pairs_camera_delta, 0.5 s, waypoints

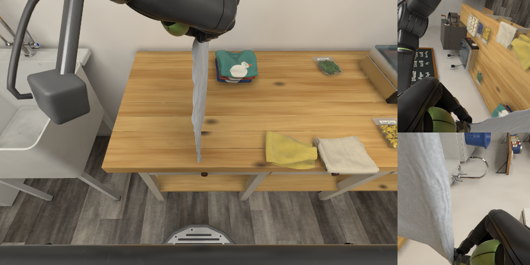R 5 -367 420, 0 -25 97, -100 -1 0, 0, tips 14 38 126, 17 50 125, 6 45 63, -10 43 56, -22 42 51. L 1 -139 265, 2 -19 98, -100 0 2, 0, tips 8 -42 125, 17 -50 125, 6 -45 63, -10 -43 56, -22 -42 51. Base. Head 0 56. Camera 1426, 0 -55 -83

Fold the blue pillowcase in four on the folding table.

R: position x=+3 y=-1 z=+2 rotation rx=+0.2 ry=+0.4 rz=-0.1 thumb thumb_x=+3 thumb_y=+22 thumb_z=-8 index index_x=+4 index_y=-18 index_z=-7 middle middle_x=+0 middle_y=+0 middle_z=+0 ring ring_x=+0 ring_y=+0 ring_z=+0 little little_x=+0 little_y=+0 little_z=+0 | L: position x=+0 y=+3 z=+0 rotation rx=+0.0 ry=-0.1 rz=+0.1 thumb thumb_x=+9 thumb_y=-21 thumb_z=-7 index index_x=+4 index_y=+19 index_z=-8 middle middle_x=+0 middle_y=+0 middle_z=+1 ring ring_x=+0 ring_y=+0 ring_z=+0 little little_x=+0 little_y=+0 little_z=+0 | base forward=+0 left=+0 turn_left=+0.0 | head pan=+0.8 tilt=+0.0
